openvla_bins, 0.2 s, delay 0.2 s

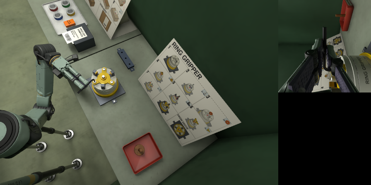R -245 -35 648, 77 62 -15, -11 35 93, 6. Base. Camera 760, 11 -35 -93

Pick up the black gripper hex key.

128 128 128 128 128 128 45 128 128 128
